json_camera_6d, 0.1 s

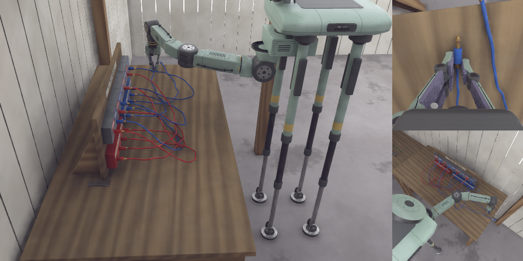R -240 -363 2189, -1 80 60, 100 4 -4, 12. Base. Camera 938, 1 -83 -56
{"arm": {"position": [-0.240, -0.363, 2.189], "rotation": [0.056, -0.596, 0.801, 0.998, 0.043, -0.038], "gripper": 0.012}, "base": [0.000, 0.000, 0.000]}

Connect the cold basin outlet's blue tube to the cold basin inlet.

{"arm": {"position": [-0.239, -0.370, 2.183], "rotation": [0.055, -0.597, 0.800, 0.998, 0.042, -0.037], "gripper": 0.000}, "base": [0.000, 0.000, 0.000]}
